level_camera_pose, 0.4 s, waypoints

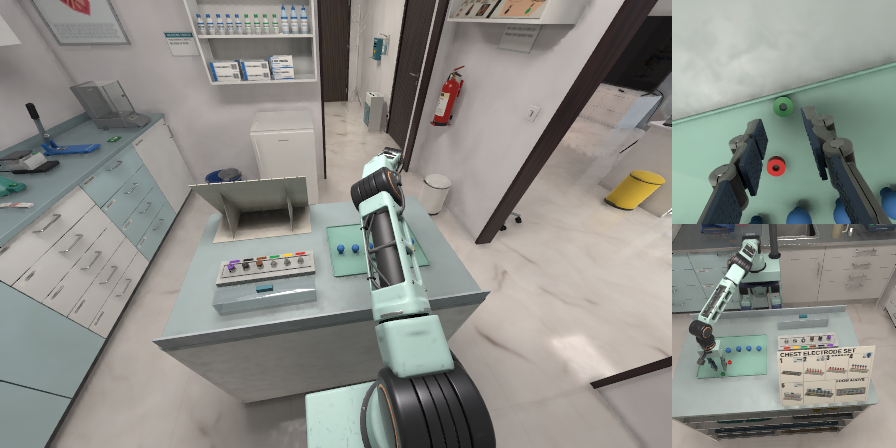R 191 639 747, -1 100 8, 99 0 15, 37. Base. Camera 1572, 0 68 73, 100 0 0
R548660437499600508599500515037 B500500500

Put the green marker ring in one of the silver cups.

R548671438499600508599500515037
